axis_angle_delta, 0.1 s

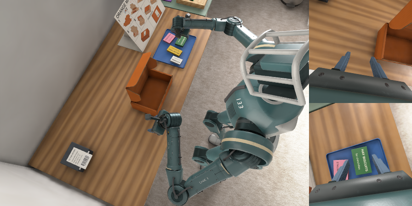R 515 -468 61, -4 -42 -91, -100 8 0, 68. L 454 188 137, 50 -1 -86, -1 -100 0, 60. Base. Camera 266 474 1171, 20 -35 -91, -93 -37 -6

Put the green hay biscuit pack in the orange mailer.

right position: 0.0 -0.1 -1.9
left position: 0.0 0.0 0.0
base: 0.0 0.0 0.0
